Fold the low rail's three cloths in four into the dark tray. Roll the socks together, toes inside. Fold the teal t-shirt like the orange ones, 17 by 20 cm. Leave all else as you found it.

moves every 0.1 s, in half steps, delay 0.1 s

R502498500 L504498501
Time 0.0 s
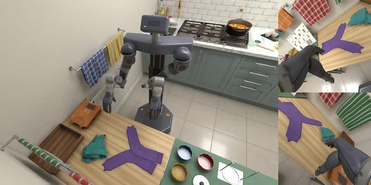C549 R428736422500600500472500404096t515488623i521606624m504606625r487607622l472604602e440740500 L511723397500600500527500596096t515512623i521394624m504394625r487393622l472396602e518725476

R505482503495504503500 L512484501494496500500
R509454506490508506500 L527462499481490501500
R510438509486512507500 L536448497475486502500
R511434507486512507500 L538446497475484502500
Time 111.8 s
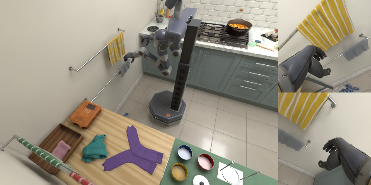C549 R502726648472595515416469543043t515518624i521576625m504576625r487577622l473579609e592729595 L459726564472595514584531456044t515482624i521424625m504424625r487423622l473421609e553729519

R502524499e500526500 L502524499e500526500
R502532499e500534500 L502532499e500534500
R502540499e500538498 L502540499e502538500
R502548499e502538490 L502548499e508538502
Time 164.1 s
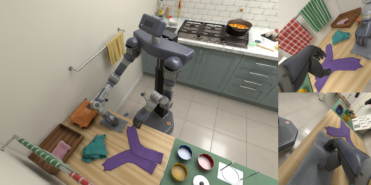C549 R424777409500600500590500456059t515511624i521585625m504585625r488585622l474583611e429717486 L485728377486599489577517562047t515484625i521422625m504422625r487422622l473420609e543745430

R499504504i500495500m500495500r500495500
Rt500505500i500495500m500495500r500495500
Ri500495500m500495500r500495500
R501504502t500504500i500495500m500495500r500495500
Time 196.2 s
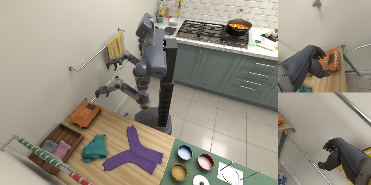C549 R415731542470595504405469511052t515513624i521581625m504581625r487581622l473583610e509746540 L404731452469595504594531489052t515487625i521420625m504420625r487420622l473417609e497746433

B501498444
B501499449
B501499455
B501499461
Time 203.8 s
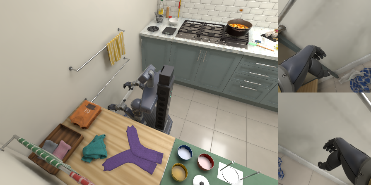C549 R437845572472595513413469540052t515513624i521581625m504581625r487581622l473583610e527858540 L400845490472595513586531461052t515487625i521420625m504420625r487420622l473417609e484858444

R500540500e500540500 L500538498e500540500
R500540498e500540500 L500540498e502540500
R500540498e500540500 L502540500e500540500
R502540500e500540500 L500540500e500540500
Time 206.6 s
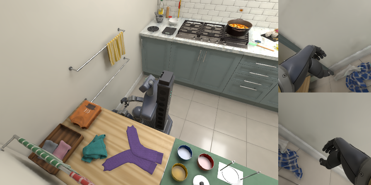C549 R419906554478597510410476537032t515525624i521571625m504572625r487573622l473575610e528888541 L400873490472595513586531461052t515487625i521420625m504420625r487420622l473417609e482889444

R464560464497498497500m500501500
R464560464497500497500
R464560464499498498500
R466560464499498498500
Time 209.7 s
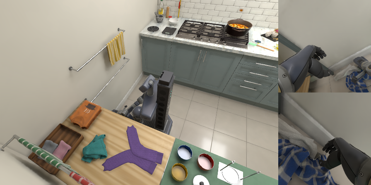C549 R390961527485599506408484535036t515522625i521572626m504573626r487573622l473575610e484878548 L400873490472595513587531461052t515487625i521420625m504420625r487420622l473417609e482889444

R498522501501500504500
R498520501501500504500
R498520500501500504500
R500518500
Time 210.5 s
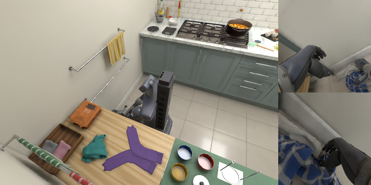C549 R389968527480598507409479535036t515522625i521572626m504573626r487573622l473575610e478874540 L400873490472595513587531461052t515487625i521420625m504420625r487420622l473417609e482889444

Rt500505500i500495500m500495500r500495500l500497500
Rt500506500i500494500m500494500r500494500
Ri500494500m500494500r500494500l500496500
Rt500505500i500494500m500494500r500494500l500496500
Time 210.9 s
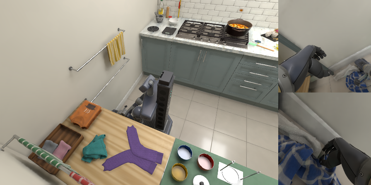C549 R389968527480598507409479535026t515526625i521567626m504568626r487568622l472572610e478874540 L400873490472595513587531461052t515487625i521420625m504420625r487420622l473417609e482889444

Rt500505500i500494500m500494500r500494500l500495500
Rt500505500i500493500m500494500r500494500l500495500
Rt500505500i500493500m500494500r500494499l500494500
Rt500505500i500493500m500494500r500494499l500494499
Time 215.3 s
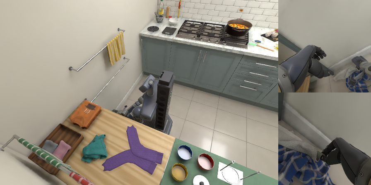C549 R390953524480598508409479536000t515537625i520551626m504552626r487547622l472548609e487879549 L400873490472595513587531461052t515487625i521420625m504420625r487420622l473417609e482889444

R511450513
R510452511501500502500e522508518
R510452511
R512450511
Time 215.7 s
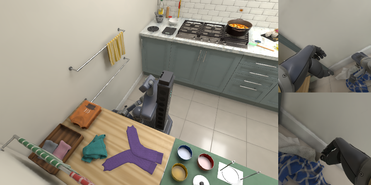C549 R392942527479598508409478535000t515537625i520551626m504552626r487547622l472548609e493882553 L400873490472595513587531461052t515487625i521420625m504420625r487420622l473417609e482889444

R512450511500502500500
R509452513502502500500
R510452511
R510450511501500502500
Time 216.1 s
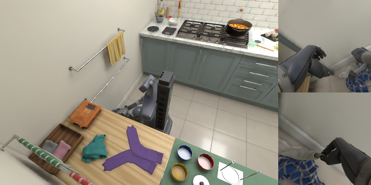C549 R394931530479597509410477536000t515537625i520551626m504552626r487547622l472548609e497883555 L400873490472595513587531461052t515487625i521420625m504420625r487420622l473417609e482889444

R510452511
R511452513
R516448517500502502500
R524446520501502504500
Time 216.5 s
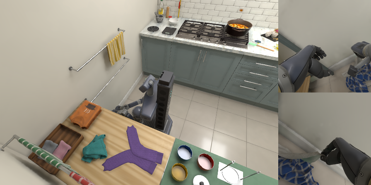C549 R397920532478597509410476536000t515537625i520551626m504552626r487547622l472548609e501884555 L400873490472595513587531461052t515487625i521420625m504420625r487420622l473417609e482889444

R529446524
R529448524501502502500
R527448523501502502500
R527446523501500502500e520504501
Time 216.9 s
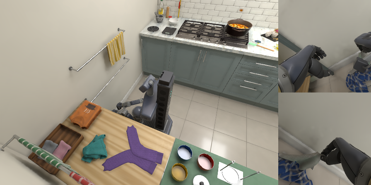C549 R403908538476596510411474537000t515537625i520551626m504552626r487547622l472548609e508886554 L400873490472595513586531461052t515487625i521420625m504420625r487420622l473417609e482889444

R527446523501500502500
R527446523501502502500
R529446524501502502500
R529448524501502504500
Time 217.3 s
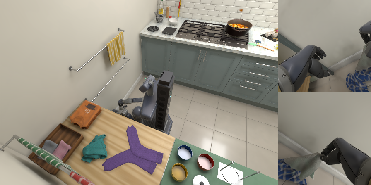C549 R409896543474596511412471537000t515537625i520551626m504553626r487547622l472548609e512887554 L400873490472595513587531461052t515487625i521420625m504420625r487420622l473417609e482889444

R528448521
R528446521503500503500
R529446524503502503500
R529446524501502502500
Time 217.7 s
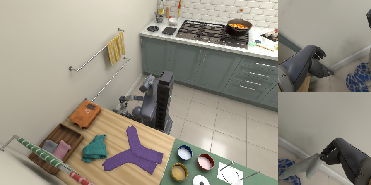C549 R415885548471595513413468538000t515537625i520551626m504553626r487547622l472548609e515888553 L400873490472595513587531461052t515487625i521420625m504420625r487420622l473417609e482889444

R527446523501500502500
R526450521501500502500
R515470512
R505490503
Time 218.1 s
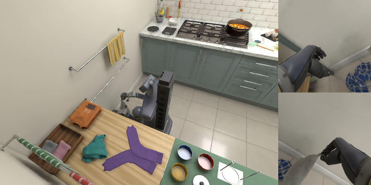C549 R420874553469594514414466538000t515537625i520551626m504553626r487547622l472548609e514887554 L400873490472595513586531461052t515487625i521420625m504420625r487420622l473417609e482889444

hold
hold
hold
hold
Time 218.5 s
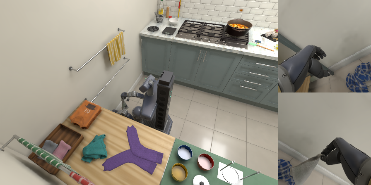C549 R421873553469594514414466538000t515537625i520551626m504553626r487547622l472548609e514887554 L400873490472595513587531461052t515487625i521420625m504420625r487420622l473417609e482889444

hold
hold
hold
hold
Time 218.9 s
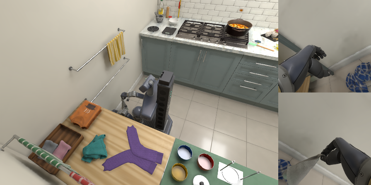C549 R421873553469594514414466538000t515537625i520551626m504553626r487547622l472548609e514887554 L400873490472595513587531461052t515487625i521420625m504420625r487420622l473417609e482889444

hold
hold
hold
hold
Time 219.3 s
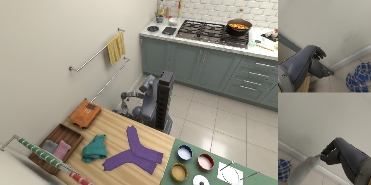C549 R421873553469594514414466538000t515537625i520551626m504553626r487547622l472548609e514887554 L400873490472595513587531461052t515487625i521420625m504420625r487420622l473417609e482889444

hold
R500498500
R500494500 L500496500
R502488500e501490502 L500488500e500490500
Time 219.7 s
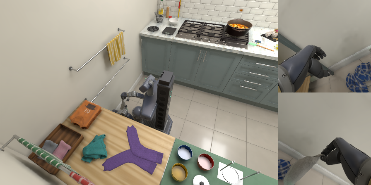C549 R421873553469594514414466538000t515537625i520551626m504553626r487547622l472548609e513887554 L400873490472595513587531461052t515487625i521420625m504420625r487420622l473417609e482889444

R502482500e506480501 L500482500e502480499
R500476500e504476499 L502476500e502474499
R500472498e502472499 L502472500e500472500
R500466498e502466500 L500464500e500466500
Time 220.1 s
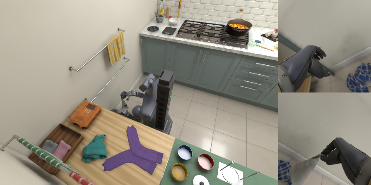C549 R421869553469594514414466538000t515537625i520551626m504553626r487547622l472548609e513883555 L400869490472595513587531461052t515487625i521420625m504420625r487420622l473417609e482885444

R502458500e500460502 L500458498e498460500
R500454500e497458503 L500454498e496460501
R500448500e490456506 L500448500e489460501
R500448500e492456506 L501448502e489460501
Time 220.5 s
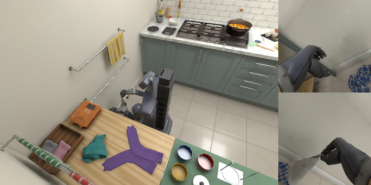C549 R420859553469594514414466538000t515537625i520551626m504553626r487547622l472548609e513875555 L400859490472595513586531461052t515487625i521420625m504420625r487420622l473417609e481877444

R502454500e497458503 L502454499e496458501
R502458500e502460500 L502460499e500460500
R502460499e502460500 L500460500e500460500
R500460498e502460500 L500460500e500460500
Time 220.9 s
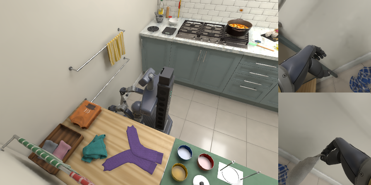C549 R421849554469594514414466538000t515537625i520551626m504553626r487547622l472548609e512865556 L400849490472595513587531461052t515487625i521420625m504420625r487420622l473417609e480867444

R500458500e500460500 L502458500e500460500
R500460500e502460499 L502460500e502460500
R502460500e502460499 L500458500e500460500
R502460500e502460499 L500460498e502460500
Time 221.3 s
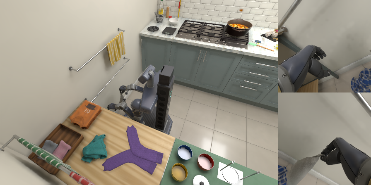C549 R421840554469594514414466538000t515537625i520551626m504553626r487547622l472548609e512856556 L400840490472595513587531461052t515487625i521420625m504420625r487420622l473417609e480858445

R500458498e500460502 L500458498e500460500
R500458498e500460500 L502460500e500460500
R502460500e502460499 L502460500e502460499
R502458500e500460500 L502458500e498460500
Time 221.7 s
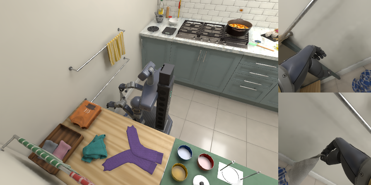C549 R421831553469594514414466538000t515537625i520551626m504553626r487547622l472548609e512847556 L400831490472595513587531461052t515487625i521420625m504420625r487420622l473417609e480849445

R500456500e500460502 L500458498e498460500
R500458498e500460500 L500460500e502460500
R500458500e500460502 L500458500e498460501
R502458500e500460502 L502458500e498460500
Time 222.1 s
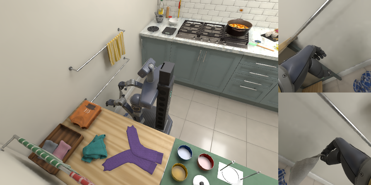C549 R421822553469594514414466538000t515537625i520551626m504553626r487547622l472548609e512838556 L400822490472595513586531461052t515487625i521420625m504420625r487420622l473417609e480840445

R502460500e502460500 L502460499e500460500
R502462499e502462499 L502460499e502460500
R500462498e502462499 L502460500e502460500
R500458500e500460500 L500458500e498460500
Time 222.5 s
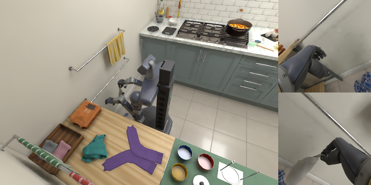C549 R421813553469594514414466538000t515537625i520551626m504553626r487547622l472548609e512829556 L400813490472595513586531461052t515487625i521420625m504420625r487420622l473417609e480831445

R502458500e500460500 L500460500e500460500
R502458500e500460502 L500460498e500460500
R502460499e502460500 L502460500e502460500
R500458498e502460499 L502458499e502460500
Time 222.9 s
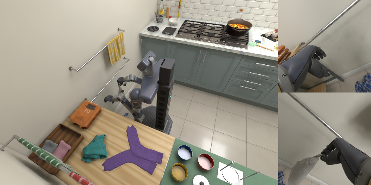C549 R421804554469594514414466538000t515537625i520551626m504553626r487547622l472548609e512820556 L400804490472595513587531461052t515487625i521420625m504420625r487420622l473417609e480822444

R500458500e500460498 L502460500e500460498
R502456500e498460501 L500458498e496460499
R502458500e500460502 L500458498e498460501
R500458498e500460502 L502458500e498460501
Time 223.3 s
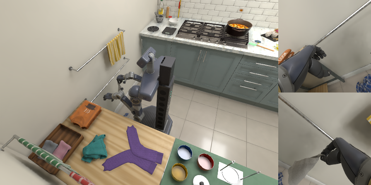C549 R421795554469594514414466538000t515537625i520551626m504553626r487547622l472548609e512811556 L400795490472595513587531461052t515487625i521420625m504420625r487420622l473417609e480813444

R500462498e502460499 L502460500e502460500
R502460500e502460500 L502460499e500460500
R502458500e500460502 L502458500e498460500
R502456500e500460502 L500458500e498460500
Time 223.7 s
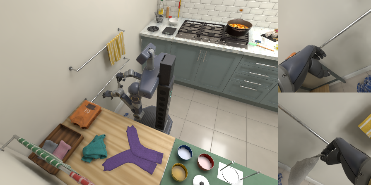C549 R421786554469594514414466538000t515537625i520551626m504553626r487547622l472548609e512802556 L400786490472595513587531461052t515487625i521420625m504420625r487420622l473417609e480804444

R502460499e502460499 L502460500e502460500
R502462499e505462497 L502462499e504460499
R500466498e508462494 L502466499e509460498
R500472500e510466492 L500472498e513462499
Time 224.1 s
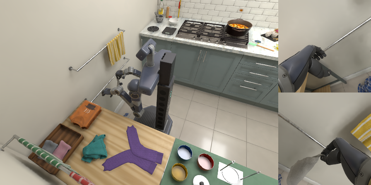C549 R421777553469594514414466538000t515537625i520551626m504553626r487547622l472548609e512793556 L400777490471595513586531461052t515487625i521420625m504420625r487420622l473417609e480795444

R502480500e507474496 L502480500e508472500
R502486500e502486500 L502486500e502486500
R502490500e500494502 L502492499e498494500
Re498498501
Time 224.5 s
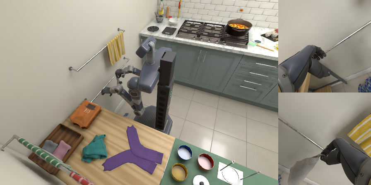C549 R420774554469594514414466538000t515537625i520551626m504553626r487547622l472548609e514787554 L400774490472595513586531461052t515487625i521420625m504420625r487420622l473417609e482789444

hold
hold
hold
hold
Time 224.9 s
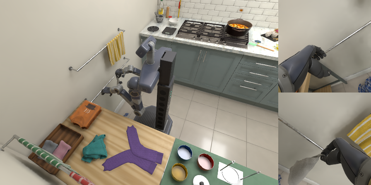C549 R421773554469594514414466538000t515537625i520551626m504553626r487547622l472548609e514787554 L400774490472595513587531461052t515487625i521420625m504420625r487420622l473417609e483789444

R500496498 L500494500
R500490498e500490502 L500488500e496492501
R502482499e502482500 L502482500e500482500
R502474500e502474499 L502474500e502474500
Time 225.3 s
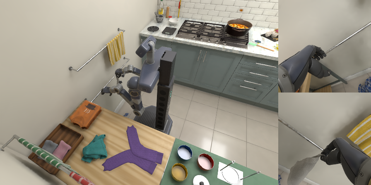C549 R420772553469594514414466538000t515537625i520551626m504553626r487547622l472548609e513786555 L400772490472595513587531461052t515487625i521420625m504420625r487420622l473417609e482788444

R502466500e500468500 L502468499e500468500
R502460499e500462502 L502462499e498462500
R502454499e497460503 L500454498e494460500
R502448500e492456508 L500448500e487460503
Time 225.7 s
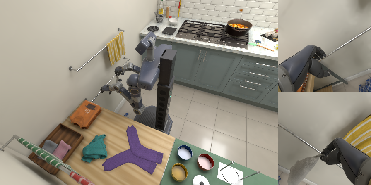C549 R421764553469594514414466538000t515537625i520551626m504553626r487547622l472548609e513779555 L400764490472595513587531461052t515487625i521420625m504420625r487420622l473417609e482781444

R500450498e490456508 L502448500e487460503
R500456498e497458503 L502456499e496460501
R502458500e500460502 L502458499e498460500
R502460500e502460499 L502460500e500460500
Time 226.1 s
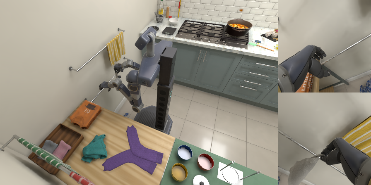C549 R420754553469594514414466538000t515537625i520551626m504553626r487547622l472548609e512770556 L400754490472595513587531461052t515487625i521420625m504420625r487420622l473417609e480772445

R502460499e502460499 L502460500e502460500
R502458499e500460500 L502460500e500460500
R502456500e498460501 L502456499e496460499
R502458500e500460500 L502458499e498460500
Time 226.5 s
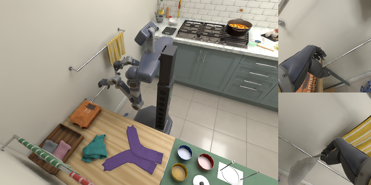C549 R421745553469594514414466538000t515537625i520551626m504553626r487547622l472548609e512761556 L400745490472595513587531461052t515487625i521420625m504420625r487420622l473417609e480763444

R502462500e502460499 L502462500e502460500
R502458499e500460502 L500460498e500460500
R502458499e500460502 L502458499e500460500
R500460498e502460500 L502460500e502460500
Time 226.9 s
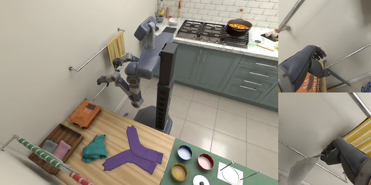C549 R421735553469594514414466538000t515537625i520551626m504553626r487547622l472548609e512752556 L400736490472595513587531461052t515487625i521420625m504420625r487420622l473417609e480754444

R500458500e500460500 L502458500e498460500
R502458500e500460500 L502458499e498460500
R502458499e500460502 L502458499e498460501
R502458499e500460502 L502458499e500460502
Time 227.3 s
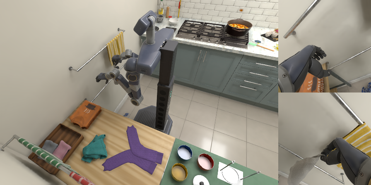C549 R420727554469594514414466538000t515537625i520551626m504553626r487547622l472548609e512743556 L400727490472595513587531461052t515487625i521420625m504420625r487420622l473417609e480745444

R502456500e500460502 L502458500e498460501
R502460500e502460500 L502460500e500460500
R502460499e502460500 L500460498e498460500
R502458499e500460500 L502458499e498460500
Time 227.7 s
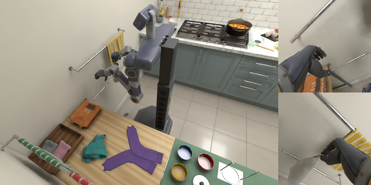C549 R420718554469594514414466538000t515537625i520551626m504553626r487547622l472548609e512734556 L400718490472595513587531461052t515487625i521420625m504420625r487420622l473417609e480736445

R502458499e500460500 L502458499e498460500
R502460499e500460500 L502460500e500460500
R502462500e502460500 L502462500e502460500
R502460500e502460500 L502460499e500460500
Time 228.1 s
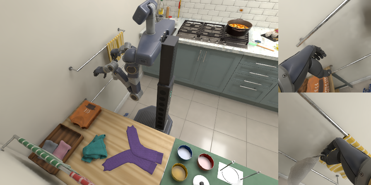C549 R420709553469594514414466538000t515537625i520551626m504553626r487547622l472548609e512725556 L400709490472595513587531461052t515487625i521420625m504420625r487420622l473417609e480727444

R502456499e498460501 L502458499e498460501
R502458499e500460500 L502460499e500460500
R500460498e502460500 L502460500e500460500
R502460499e502460499 L502460499e500460500
